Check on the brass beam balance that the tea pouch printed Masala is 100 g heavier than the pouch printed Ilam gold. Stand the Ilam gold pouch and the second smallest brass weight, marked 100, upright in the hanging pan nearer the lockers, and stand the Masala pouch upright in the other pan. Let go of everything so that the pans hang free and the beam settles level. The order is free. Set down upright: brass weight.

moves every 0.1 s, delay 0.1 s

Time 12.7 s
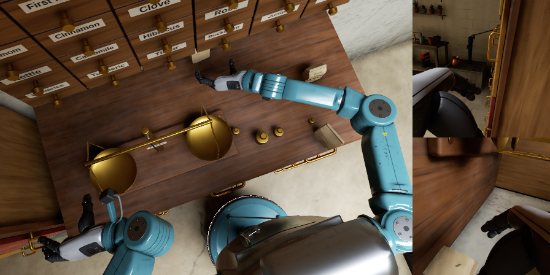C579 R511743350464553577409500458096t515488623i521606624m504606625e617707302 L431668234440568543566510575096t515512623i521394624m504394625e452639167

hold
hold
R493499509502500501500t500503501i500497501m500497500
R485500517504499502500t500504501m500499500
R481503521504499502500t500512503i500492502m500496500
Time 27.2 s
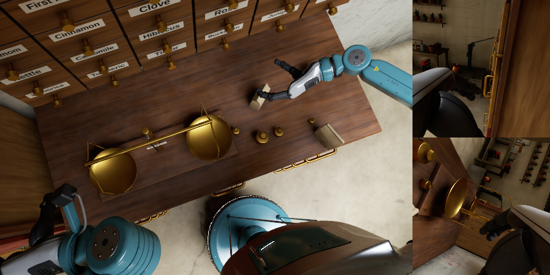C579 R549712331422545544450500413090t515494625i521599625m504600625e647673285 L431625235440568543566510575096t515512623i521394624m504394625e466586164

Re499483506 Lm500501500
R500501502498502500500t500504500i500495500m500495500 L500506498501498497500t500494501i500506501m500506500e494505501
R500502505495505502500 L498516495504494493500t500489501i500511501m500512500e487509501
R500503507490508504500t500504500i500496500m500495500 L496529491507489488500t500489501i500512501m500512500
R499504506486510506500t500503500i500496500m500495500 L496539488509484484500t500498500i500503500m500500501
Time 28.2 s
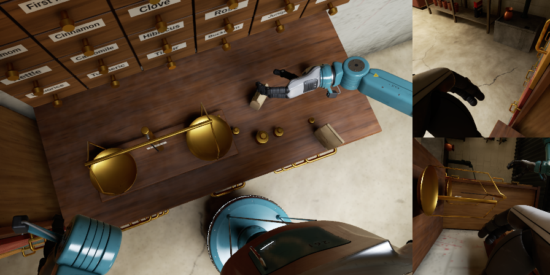C579 R549715329425550543435459436074t515502625i521591626m504591625e650674283 L432657224454581537521469593074t515497625i521409626m504406626e452597163

R513494465479510511500t500504500i500497500m500499500 L517548485511471478500t499500500i500501500m500502500
R519493465480512510500t500498500i500502500m500502500 L521546488511470478500t500502500m500501500
R524493468481513510500 L524544491510469479500t500505500
R526493472482514509500 L527541494509469479500e485539485
R527494476482515509500 L529538498509469479500
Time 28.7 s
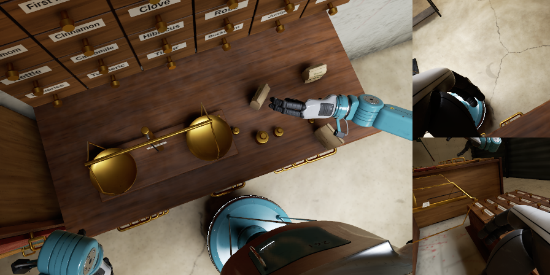C579 R558711311425552540436429472073t515503625i521591626m504591625e667680269 L443682218468589533455455577071t515496625i521410626m504409625e442615156

R526495479482516509500 L532534503508469478500
R525496482483516510500 L534531506506469477500
R524498485483515511500 L536527510505469477500
R523499487483515511500 L537524514505469477500
R522500489483515512500e508514455 L538520518505470476500
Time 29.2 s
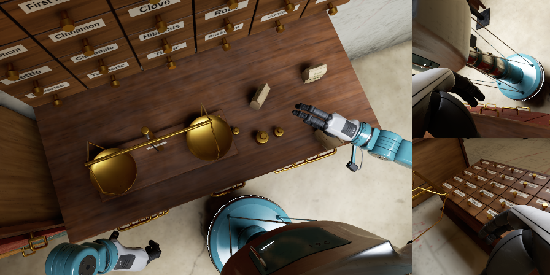C579 R572709301427553543448416515073t515503625i521591626m504591625e679685247 L462699221487594531408477531072t515497625i521410626m504409625e439626150

R522501491483515513500e503515454 L539517521504471475500
R521502493483515513500e498517452 L539513525502471474500
R521504494484514513500e494518450 L540509528501472473500
R521506494484514513500e490517451 L541505531500473472500
R521507495484515514500e486515452 L541502533500474472500
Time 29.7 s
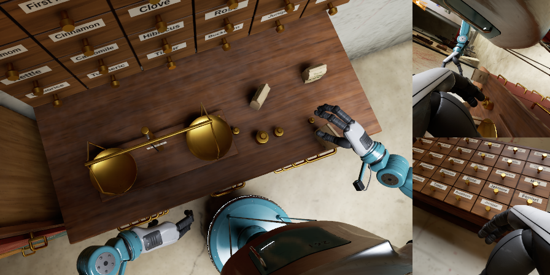C579 R583710297427551546476418552073t515503625i521591626m504591625e681692222 L484707234514593535405523477072t515497625i521410626m504409625e436636152

R520509495485515514500e482513454 L541499534499476472500
R521511496485515514500e479512455 L541497535497477472500
R518511496487513513500e479510462 L536495531496481475500
R514510497490510510500e483507472 L529494525497486480500
R512509497492509508500e488503481 L524494521498489484500
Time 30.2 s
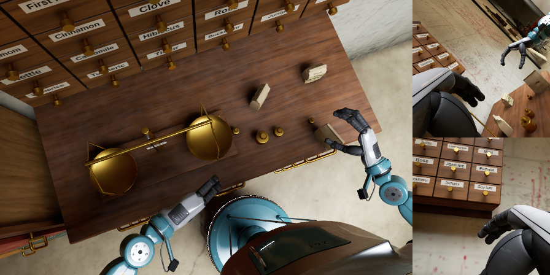C579 R594715295428546551511434574073t515503625i521591626m504591625e672699199 L505705251542581541443558442072t515497625i521410626m504409625e433659160

R512510497492509507500 L523494520498490485500
R515513496490511509500 L529493524496488482500
R518518494488513512500 L537493529492485478500
R521522492486515514500 L542495532490484477500e510529556
R522525490486517513500 L544498532489484478500e519536557
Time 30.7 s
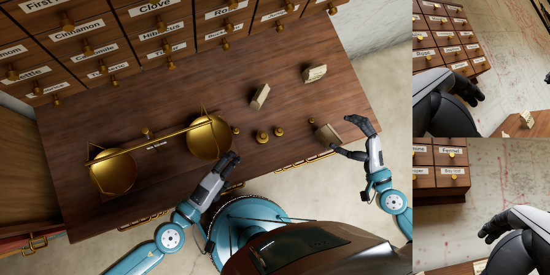C579 R602722293430543557537453580073t515503625i521591626m504591625e664700187 L522701264558568545481565427072t515497625i521410626m504409625e434669178

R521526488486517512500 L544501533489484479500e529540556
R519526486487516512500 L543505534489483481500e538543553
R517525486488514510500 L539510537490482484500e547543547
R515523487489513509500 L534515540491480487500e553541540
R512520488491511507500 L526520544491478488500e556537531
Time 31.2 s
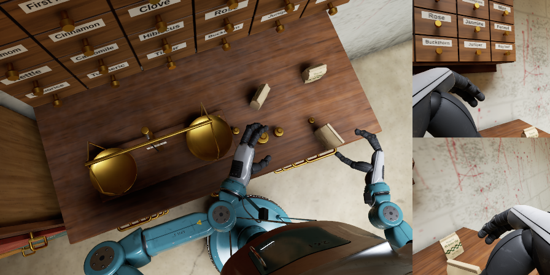C579 R613735286439544566566483573073t515503625i521591626m504591625e657698176 L544704284564556553526549417072t515497625i521410626m504409625e450689207

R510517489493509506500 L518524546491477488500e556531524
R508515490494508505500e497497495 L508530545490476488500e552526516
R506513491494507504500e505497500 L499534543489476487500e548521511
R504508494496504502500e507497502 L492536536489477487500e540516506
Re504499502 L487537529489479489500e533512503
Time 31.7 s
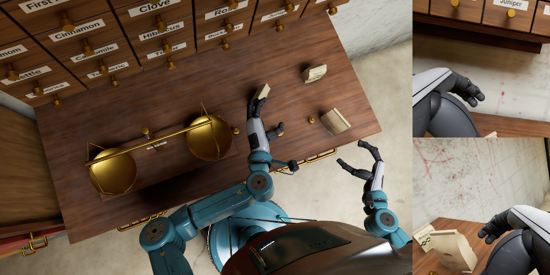C579 R617744281445547569578499563073t515503625i521591626m504591625e654697173 L550718307552553567567524429072t515497625i521410626m504409625e477704220

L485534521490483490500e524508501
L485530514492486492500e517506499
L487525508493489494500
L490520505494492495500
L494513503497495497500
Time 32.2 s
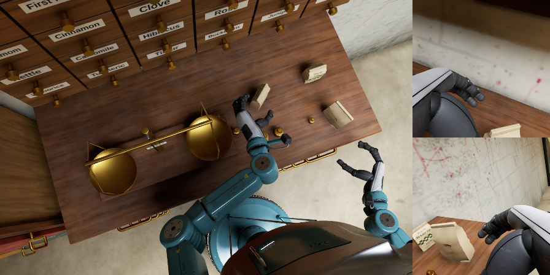C579 R618744281445547569578500562073t515503625i521591626m504591625e655696173 L543734316542557571585502447072t515497625i521410626m504409625e490708221

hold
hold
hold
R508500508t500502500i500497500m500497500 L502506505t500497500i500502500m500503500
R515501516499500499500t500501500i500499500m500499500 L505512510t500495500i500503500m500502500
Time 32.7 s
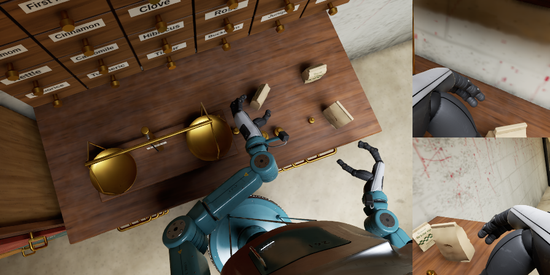C579 R618744281445547569578500562073t515503625i521591626m504591625e655696173 L542736317541557571587500450072t515497625i521410626m504409625e491709220

R518503524t500506500i500496500m500498500 L507516514t500499500i500501500m500502500
R515504529499501499500t500502500i500499500m500498500 L508518514t500497500i500502500m500502500e515496510
R508504532499501499500t500502500i500498500 L508519514t500489500i500507500m500505500e514492513
R500506532t500499500i500501500m500499500 L508519514t500498500i500501500m500501500e514489515
R493507532499500499500 L508517514t500502500e516488515
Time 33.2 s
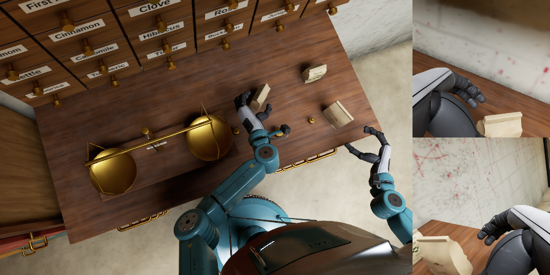C579 R625745296446549569578499562067t515506625i521588626m504588625e664700186 L545745324541557571587500450059t515489625i521416626m504414625e498707225

R488506531 L507516513i500496500e517489513
R485506527 L505513510e516492509
R485505522 L503509507
R487504517 L502505503
R489504514
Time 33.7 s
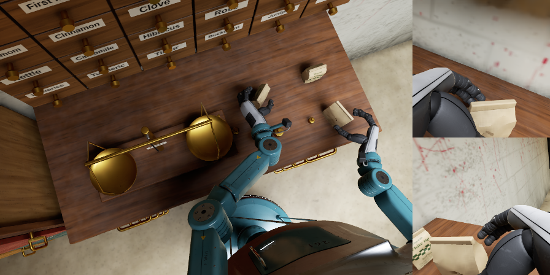C579 R618749310447550568579499562068t515506625i521589626m504588625e662708201 L548752330541557571587500450065t515493625i521413626m504413625e507702231

R491503511 L500500500
R494502508
R497501504
hold
R500500500
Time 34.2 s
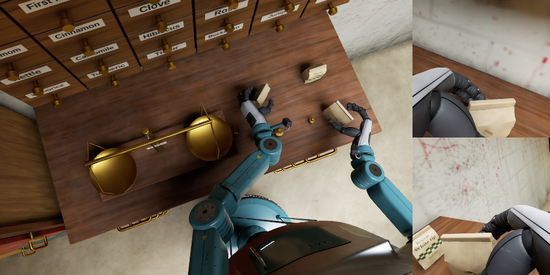C579 R614750314446550568578499562068t515506625i521589626m504588625e659712207 L549752330541557571587500450065t515493625i521413626m504413625e508702231

hold
Rt500501500i500498500m500497500 Lt500498500i500501500m500503500
Rt500503500i500496500m500495500 Lt500496500i500503500m500505500
Ri500496500m500495500 Lm500505500
Ri500496500m500495500 Lt500497500i500504500m500505500
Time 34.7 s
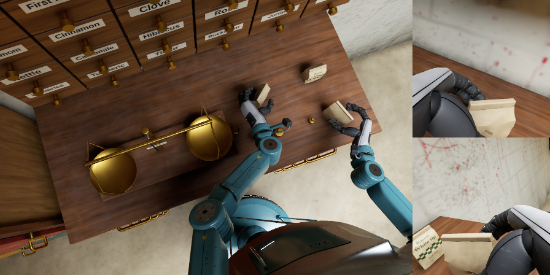C579 R614750314446550568578499562063t515507625i521586626m504585625e659712207 L549752330541557571587500450061t515491625i521414626m504416625e508702231

Rt500502500i500495500m500495500 Lt500497500i500504500m500505500
Rt500503500m500495500 Lt500497500i500504500m500505500
Ri500495500m500495500 Lt500496500i500504500m500505500
Rt500503500i500495500m500495500 Li500505500m500505500
Rt500503500i500495500m500495500 Lt500496500i500505500m500505500
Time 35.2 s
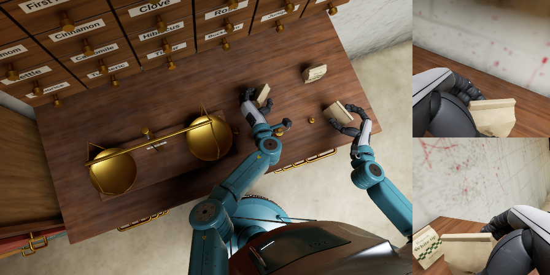C579 R614750314446550568578499562053t515511625i521580626m504578625e659712207 L549752330541557571587500450050t515487625i521420626m504424625e508702231

Rt500504500i500495500m500495500 Lt500496500i500505500m500505500
Rt500504500i500495500m500495500 Lt500496500i500506500m500505500
Rt500504500i500494500m500495500 Lt500495500i500506500m500499500
Rt500505500i500494500m500495500 Lt500495500i500506500m500498500
Rt500506500i500494500m500500499 Lt500500499i500506500
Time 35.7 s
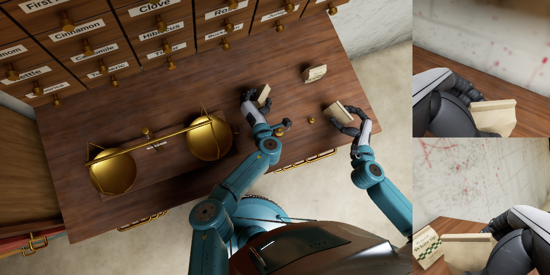C579 R615750314447550568578499562040t515516625i521571626m504571626e659712207 L549752330541557571587500450038t515482625i521428626m504428625e508702231

Rt500506500i500494500m500501500 Lt500496499i500504499m500502500
Rt500506499i500496499m500497499 Lt501487498i500509498m500506499
Rt501514497i500491497m500494499 Lt502477495i500512496m500508498
Rt502522495i499486496m500491498 Lt502476494i499514496m500507498
R500499500t502523495i499485496 L500498500t502477494i499516496m500508498
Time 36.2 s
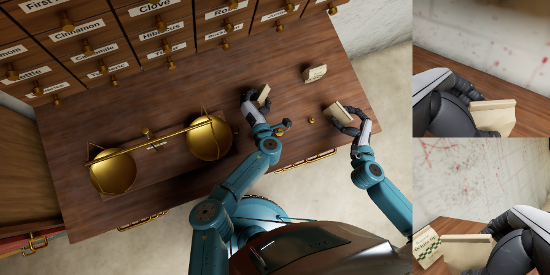C579 R614750314446550568578499562034t515519625i521568625m504569625e659712207 L549752330541557571587500450033t515478624i521431625m504430625e508702231

R500492500t502523494i499484495m500491497 L500491500i499516496
R500483500t502523494 L500483500t502480495
R500474500 L500475500
R500470500i500485496m501492498 L500471500e485492506
R500473500 L500474500e485488510
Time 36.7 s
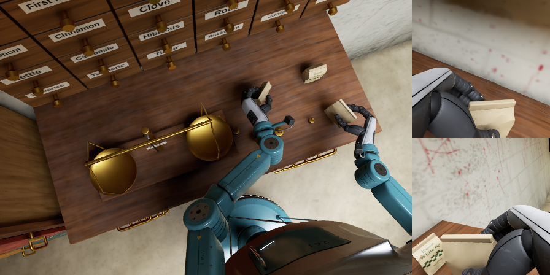C579 R615742314447550568579499562031t515521624i521567625m504567625e662710208 L549744330541557571587500450029t515476624i521433625m504432625e504702231

R500480500 L500480500e489491508
R500489500 L500489500e495496503
R500495500 Le499499501
hold
hold
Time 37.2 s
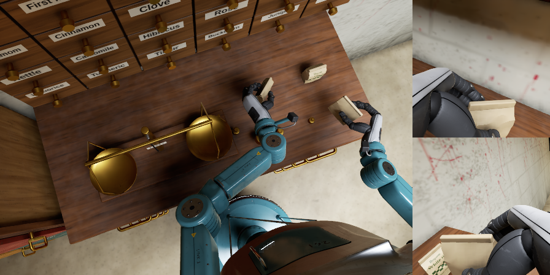C579 R615735314447550568578499562031t515521624i521567625m504567626e666707210 L549737330541557571587500450029t515476624i521433625m504432625e500698234

hold
hold
hold
Le503506495
Le506510491
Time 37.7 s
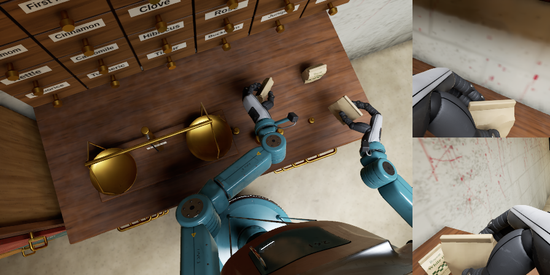C579 R615735314447550568578499562031t515521624i521567625m504567626e666707210 L549737330541557571587500450029t515476624i521433625m504432625e500698234

L500496499
L500486499
L497474497e487494504
L491464492
R499496499 L486457488
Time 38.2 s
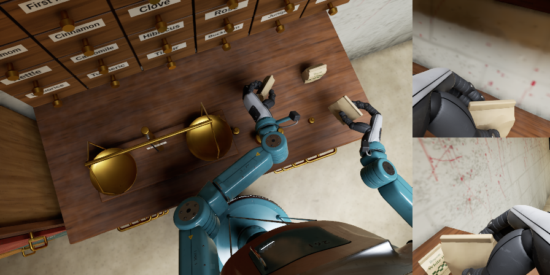C579 R615735314446550568578499562031t515521624i521567625m504567626e666707210 L548729329541557571587500450029t515476624i521433625m504432625e499700232

R497487499500499500500 L483453485
R490481498500497500500 L481452483500499500500e473491500
R475482496500493500500 L479452483e473488501
R461487494500489500500t504522494 L477452483e475487501
R452490493501486500500 L476452483e476487501
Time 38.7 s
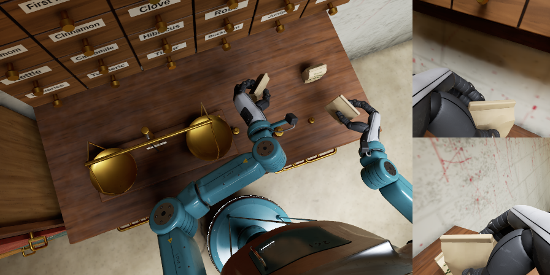C579 R607728313442550564574499567031t515521624i521567625m504568626e667706212 L538705320541557571587500451029t515476624i521433625m504432625e485696232

R450494492500484500500 L475453483500499500500e477486501
R449495492500484500500 L473454483e478485500
R449496492500484500500 L470456483500499500500e477484498
R448496491500484501500 L466459483500499500500e475483496
R448496492500484501500 L463462484500498500500e473483494
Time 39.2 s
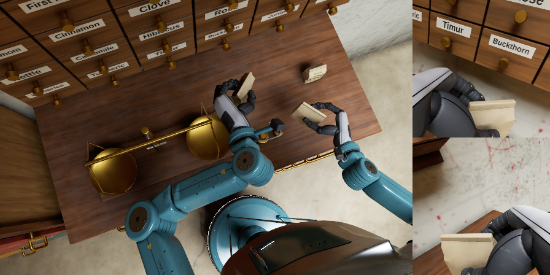C579 R579725308426550546552499585031t516521624i521567626m504567625e662711222 L523681311540557572588500452028t515476624i521433625m504432625e472688232

R448497492500484500500 L460466484e472484490
R448498492500484500500 L457470483500498500500e470486485
R447497492500484500500 L454474482e469488479
R449496492499485501500e484495545 L454478483500499500500e470489475
R455497493499486501500e493480562 L459484485500499500500e474491474
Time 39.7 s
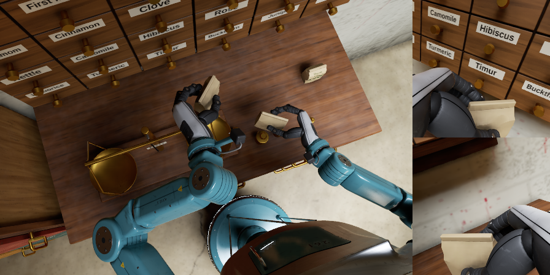C579 R551724303416550523526499597031t516521624i521567626m504567625e650715235 L501664302538557573589500454028t515476624i521433625m504432625e457680225

R461499495500488500500e495467571 L463489487500498500500e477493474
R466499496500489500500t501522495i499485495m500492497e489458572 L466491488
R469499496499491500500e483452567 L469493488
R471500496499491500500e475447562 L471495488500499500500
R472500496500491500500e465439558 L471495489
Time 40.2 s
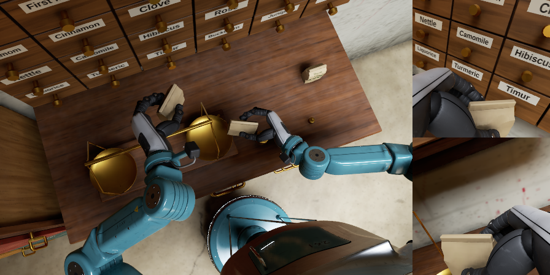C579 R530723298413549506506499600031t516521624i521566625m504567625e644699270 L482659295536557574590500456028t515476624i521433625m504432625e445677211

R471500497500491499500e453433551 L468496488500499500500
R468500497500490499500e445434538 L463495486500498500500
R468502497500490499500e448451522 L458496484
R469505497500491499500e461477508 L453497483500499500500
R474510496499492499500 L450499482500498500500
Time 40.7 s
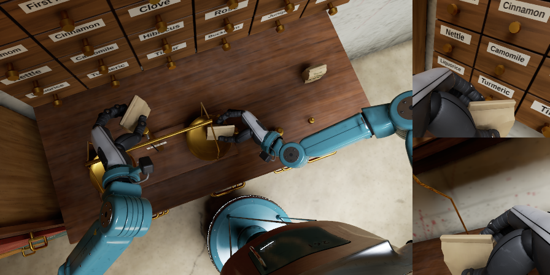C579 R514725296413549491488498599031t515520624i521566625m504567625e620669292 L462657287535557575591500458028t515476624i521433625m504432625e437673193

R484516497 L449500481
R493519498500498500500 L450503482500498500500
R498516499 L455505483500498500500
R500512500 L459507485500498500500
R501509500 L466508487500498501500e502474470
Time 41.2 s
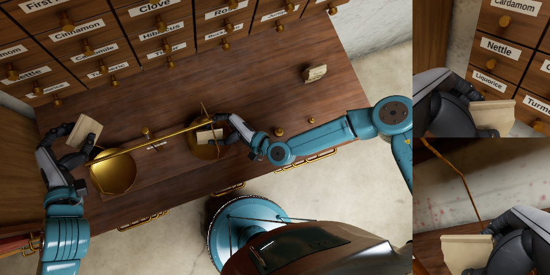C579 R507733295414550485482499598031t515520624i521566625m504567625e612673290 L436658278533557576592500461028t515476624i521433625m504432625e433662167

R500506500 L474509490e503496484
R500505500 L478511491499498500500
R500505500 L477511491
R499506500 L474518488500498500500t504480495m500506498
R499508499 L470530484
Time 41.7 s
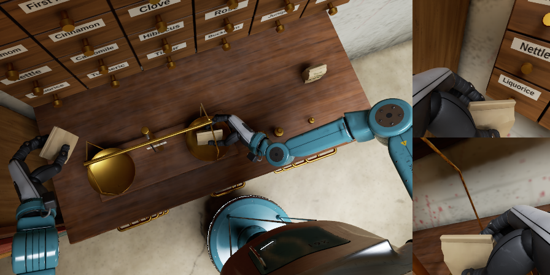C579 R507736295414549485482499598031t515520624i521566625m504567625e612676289 L422664273530557576593500463028t515476624i521433625m504432625e434662159

R499510499 L472541483500498500500e516537487
R499510500 L479547484
R500507500 L488551486
L496553488500501500500
L503554491500503500500
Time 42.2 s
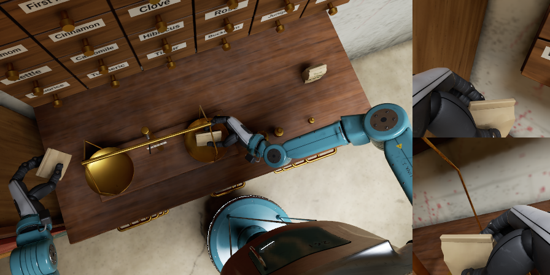C579 R507741295414549485482499598031t516520624i521566625m504567625e610679288 L411687264529557577594500465028t516476624i521433625m504433625e443681153

L508554493499505500500t501480495
L512552497499508500500e508507493
L516551501499512500500
L518543505499514500500
L517532507499515500500
